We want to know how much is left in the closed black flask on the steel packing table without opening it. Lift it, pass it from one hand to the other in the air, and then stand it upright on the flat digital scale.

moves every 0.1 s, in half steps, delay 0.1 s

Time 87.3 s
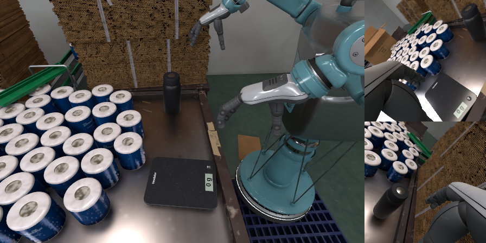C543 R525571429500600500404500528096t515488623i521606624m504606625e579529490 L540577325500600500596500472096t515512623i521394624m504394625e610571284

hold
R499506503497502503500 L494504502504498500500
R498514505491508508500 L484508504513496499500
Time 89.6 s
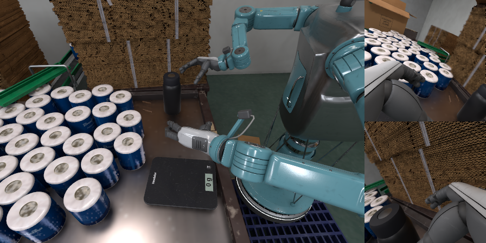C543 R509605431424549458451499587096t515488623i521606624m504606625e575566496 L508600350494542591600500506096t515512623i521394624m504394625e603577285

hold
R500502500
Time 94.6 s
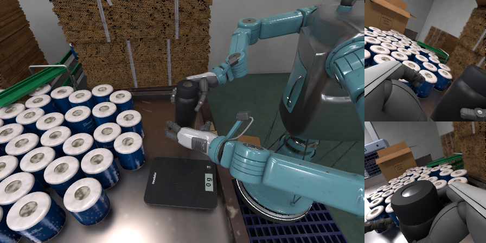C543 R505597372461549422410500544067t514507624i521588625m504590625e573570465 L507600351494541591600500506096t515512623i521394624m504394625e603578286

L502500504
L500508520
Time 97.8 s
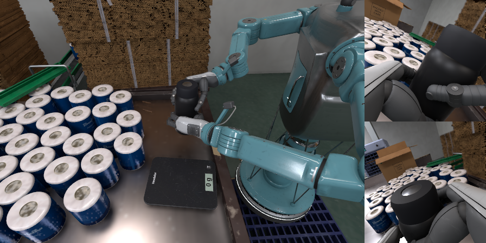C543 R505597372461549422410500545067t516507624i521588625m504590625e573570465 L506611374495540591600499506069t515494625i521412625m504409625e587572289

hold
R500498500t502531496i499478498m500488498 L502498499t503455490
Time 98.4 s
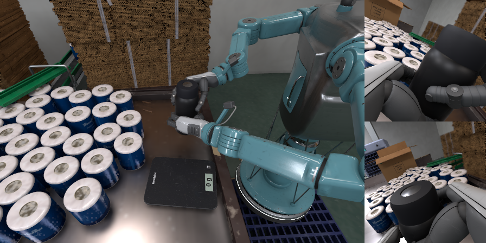C543 R505597372461549422410500545070t515504624i520589625m504590626e573570465 L506611373495540591600499506069t515494625i521412625m503409625e587572289

R512486523t501499500i500502500m500503500 L499498498
R518476536t501494500i501506500m500506500 L496496486
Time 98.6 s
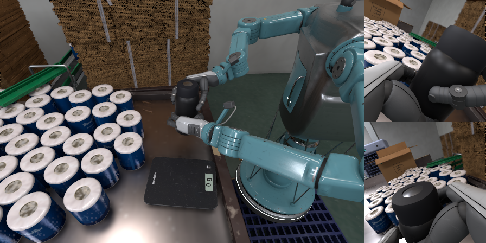C543 R506597373461549422411500545073t515503624i520591625m504592626e573569466 L506611373495540591600499506069t514494625i521412625m503409625e587572289

R524468551t500488500i501512500m500511500 L494496470501498502500
R531462563t500484498i501514499m500512500 L491498447500494500500
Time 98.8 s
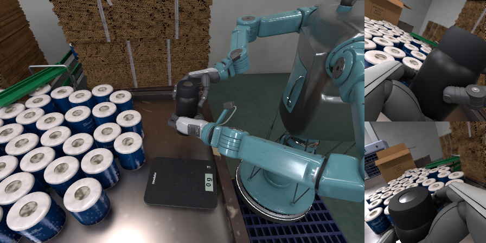C543 R507594376461549422411500545077t516501624i521593625m504594626e572568470 L506611372495541591600499506069t514494625i521412625m503409625e588572288

R537458571t500489498 L489498429500490500500
R535456568t500496499i500503499 L487498412501490502500
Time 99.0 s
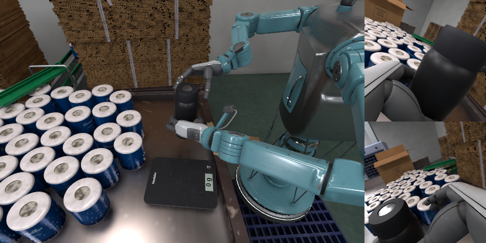C543 R510590383461549422411500545096t515491624i521603625m504602626e572566478 L505611367493541591600499508069t513494625i521412625m503409625e591574288

R532462560 L484500402501488502500
R523472544 L483504399501488502500
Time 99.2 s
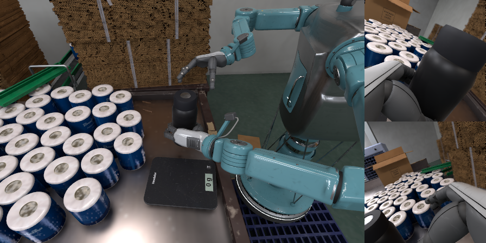C543 R514586390461548422411500545096t515487623i521605625m504606626e573563486 L504612359490540591599499512069t513494625i521412625m503409625e596578287

R516480532 L484510402500488500500
R509490516t500501500 L487520412498488501500t506456490m501518497e520528507
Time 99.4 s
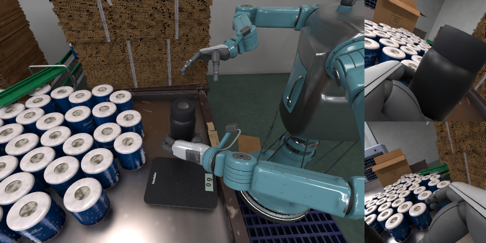C543 R517583395461549422411500545096t515487623i521606624m504606626e574562492 L502613348486540590599499516069t513494625i521412625m503409625e601582287

R504498505 L488526427498490501500e512526508
L490532446501492502500e505528511
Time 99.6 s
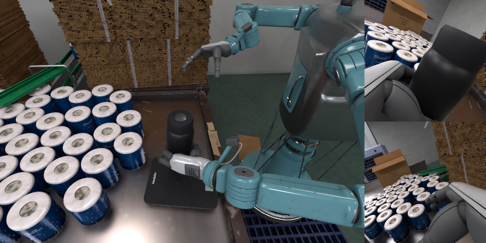C543 R518581397461549422411500545096t515487623i521606624m504606626e574561494 L500615338482541590598499520069t513494625i521412625m503409625e603585288

L493534464501494502500e500528511
L498532479e499522509
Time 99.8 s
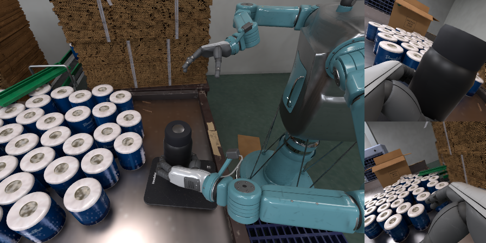C543 R518581397461549422411500545096t516488623i521606624m504606626e574561494 L499618332479540589597499523069t514494624i521412625m503409625e604589289

L499524492e499516507
L499510498e498508505
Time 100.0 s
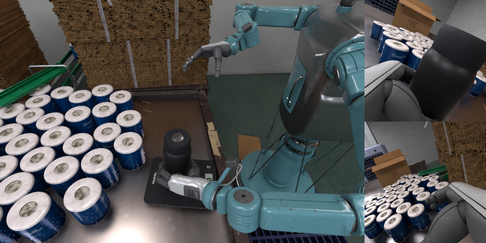C543 R518582397461549422411500545096t515488623i521606624m504606626e574561494 L499622330478540589597500524069t514494624i521412625m503410625e604591291

Le501500502
hold
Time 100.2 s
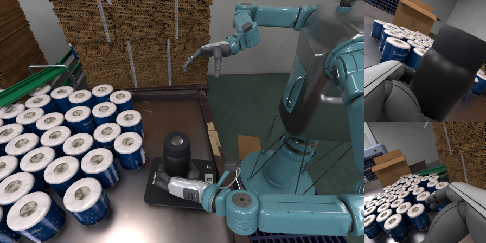C543 R518581397461549422411500545096t515488623i521606624m504606626e574561494 L498624330478540589597500524069t514494624i521412625m503410625e603593291

L500498500
hold
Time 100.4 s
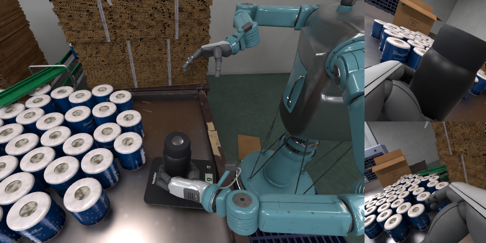C543 R518581397461549422411500545096t515488623i521606624m504606626e574561494 L498624330478540589597500524069t514494624i521412625m503410625e603593291

hold
hold
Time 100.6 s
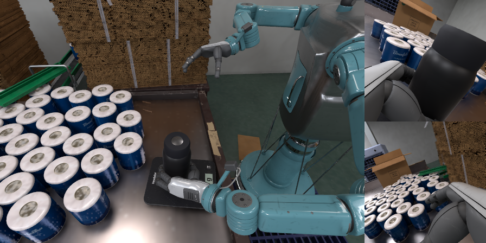C543 R518581397461549422411500545096t515488623i521606624m504606626e574561494 L498624330478540589597500524069t514494624i521412625m503410625e603593291

hold
hold
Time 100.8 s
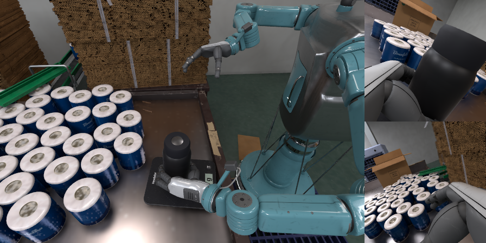C543 R518581397461549422411500545096t515488623i521606624m504606626e574561494 L498624330478540589597500524069t514494624i521412625m503410625e603593291

hold
hold
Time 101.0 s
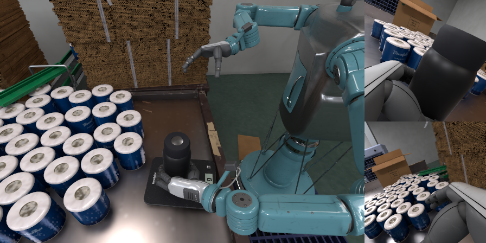C543 R518581397461549422411500545096t515488623i521606624m504606626e574561494 L498624330478540589597500524069t514494624i521412625m503410625e603593291

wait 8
Lt506455491
hold
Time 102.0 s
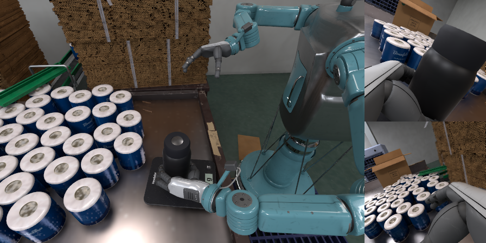C543 R518581397461549422411500545096t515488623i521606624m504606626e574561494 L498624330478540589597500524069t514494624i521412625m503410625e603593291

hold
hold
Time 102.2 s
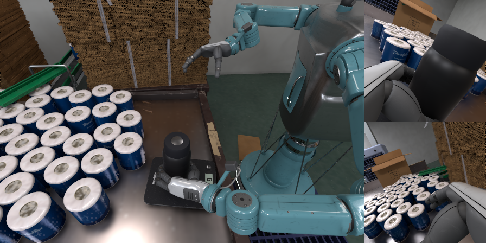C543 R518581397461549422411500545096t515488623i521606624m504606626e574561494 L498624330478540589597500524069t515494625i521412625m503410625e603593291

hold
hold
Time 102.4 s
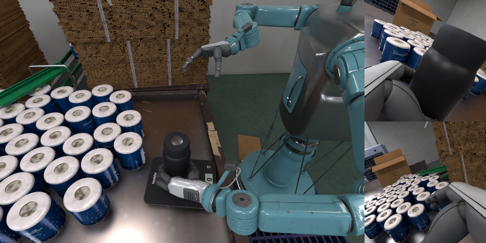C543 R518581397461549422411500545096t515488623i521606624m504606626e574561494 L498624330478540589597500524069t515494625i521412625m503410625e603593291

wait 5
L500500500
L500504500
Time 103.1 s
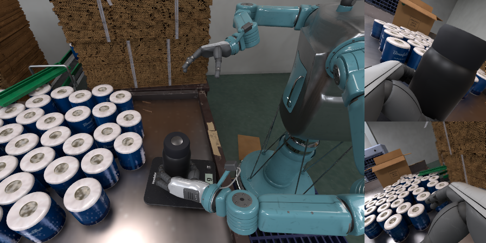C543 R518581397461549422411500545096t515488623i521606624m504606626e574561494 L498624330478540589597500524069t515494625i521412625m503410625e603593291

L502508499
L502510499
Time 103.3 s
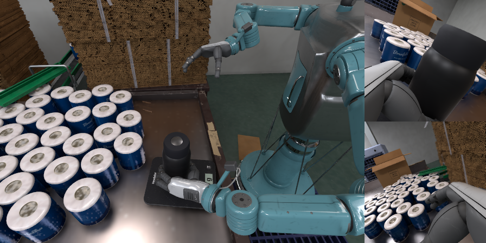C543 R518581397461549422411500545096t515488623i521606624m504606626e574561494 L498625330478540589597500524069t515494625i521412625m503410625e603593292

L500510500
L500510500
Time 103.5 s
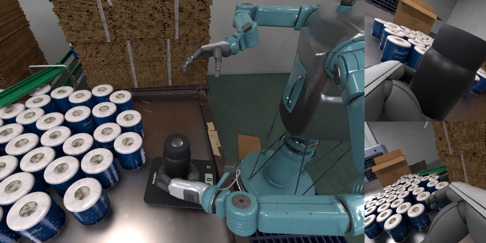C543 R518581397461549422411500545096t515488623i521606624m504606626e574561494 L498626330478540589597500525069t516494625i521412625m503410625e603594292

L502514499
L502518499499500498500
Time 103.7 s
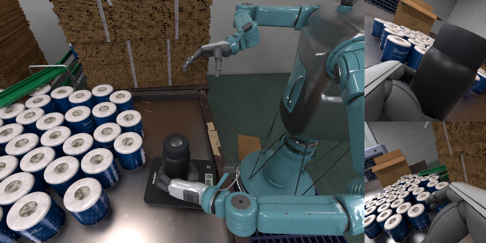C543 R518581397461549422411500545096t515488623i521606624m504606626e574561494 L498626330477540589597500524069t517495625i521413625m504410625e603595293

L500500500499500498500t501455490
hold
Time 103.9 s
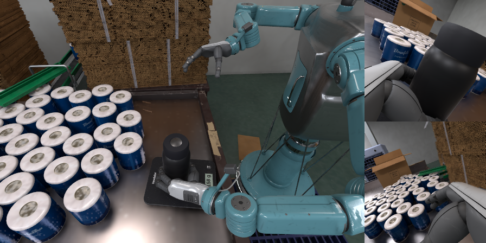C543 R518581397461549422411500545096t515488623i521606624m504606626e574561494 L498627329477540589597501524069t519495625i522413625m504410625e603595293

hold
hold
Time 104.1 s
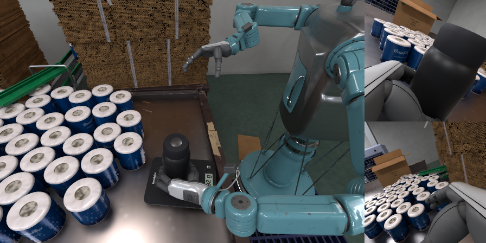C543 R518582397461549422411500545096t515488623i521606624m504606626e574561494 L498626330478540589597500524068t517495625i521413625m504410625e603595292

hold
hold
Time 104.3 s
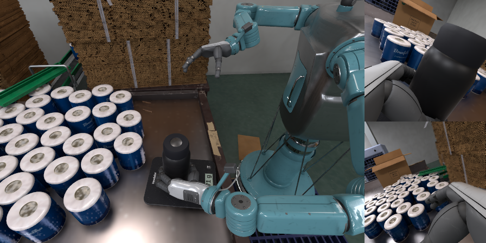C543 R518581397461549422411500545096t515488623i521606624m504606626e574561494 L498626330478540589597500524068t517495625i521413625m504410625e603595292

hold
Lt500455490m501517498
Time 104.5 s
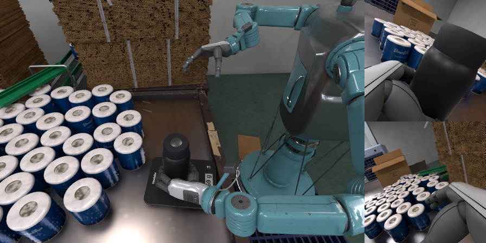C543 R518581397461549422411500545096t515488623i521606624m504606626e574561494 L498626330478540589597500524068t517495625i521413625m504410625e603595292

hold
hold
